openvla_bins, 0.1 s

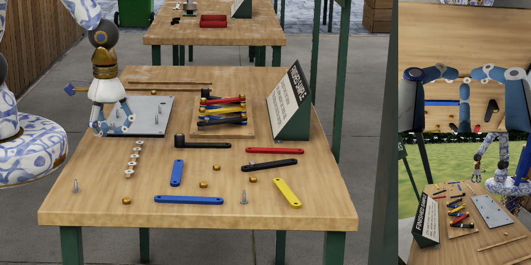R -225 3 1655, 0 94 35, 50 -30 81, 24, tips 0 -20 133, 17 10 132, -17 10 132. Base. Camera 1491, 0 -94 -34

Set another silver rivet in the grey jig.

123 135 111 128 128 128 43 128 128 128 128 128 128 128 128 128 128 128 128
